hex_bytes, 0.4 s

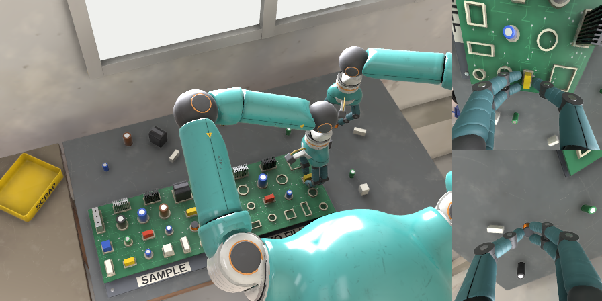R 314 1226 940, 0 100 1, -98 -1 17, 7, tips 0 -13 144, 12 12 146, -12 12 146. L 226 1245 773, 0 100 -5, -39 4 92, 17, tips 0 17 145, 12 -17 146, -12 -17 146. Base. Camera 1289, 0 83 56, 100 -1 0

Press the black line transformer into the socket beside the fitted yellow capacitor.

9BC85274A7DC80478EFFF8008008008008008008008008009078D56167E38068E6C6E80083F8078007CB7FF8007C97FF800800800
